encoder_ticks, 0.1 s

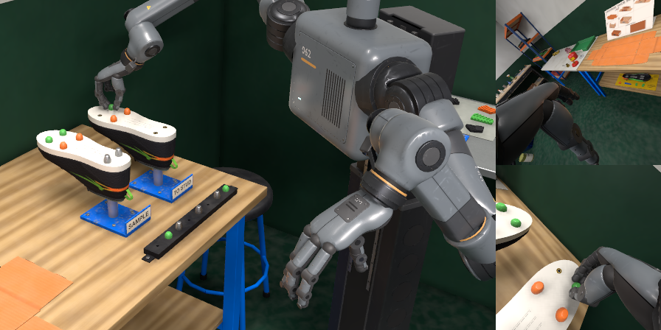R joints 78 121 -110 102 -112 33 -120, 414 -591 196, 1 0 -100, 71 -70 1, 12, tips 17 33 124, 25 59 125, 6 62 125, -13 40 67. L joints -5 51 42 131 65 -102 10, 412 472 383, 0 0 -100, -100 0 0, 96, tips 17 13 122, 29 -106 123, 6 -107 125, -18 -107 121. Torso joints 746. Base. Camera 879 1078 978, -42 -77 -49, -89 45 5
2931,3419,792,3205,777,2421,686,12,17,33,124,25,59,125,6,62,125,-13,40,67,1985,2626,2524,3536,2785,884,2162,96,17,13,122,29,-106,123,6,-107,125,-18,-107,121,746,0,0,2048

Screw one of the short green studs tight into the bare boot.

2930,3417,790,3201,780,2418,688,11,17,31,124,25,54,125,6,62,125,-13,41,66,1985,2626,2524,3538,2785,884,2163,96,17,13,122,29,-106,123,6,-107,125,-18,-107,121,746,0,0,2048
